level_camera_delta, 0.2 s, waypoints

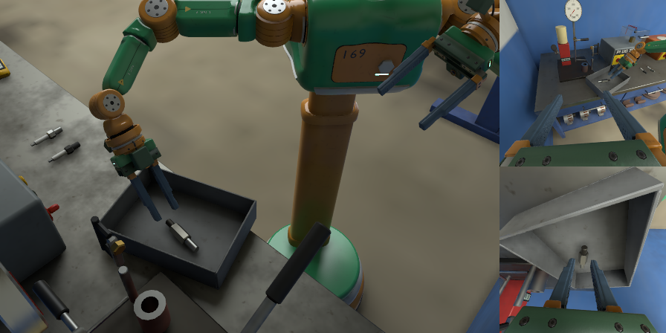R -170 699 542, 41 81 -43, 74 -1 68, 30. L 246 444 553, -75 50 -44, -55 -9 83, 80. Camera 756, 0 73 69, 100 0 0

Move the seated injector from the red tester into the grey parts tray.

R497464504500500500500 L500500500500500500500
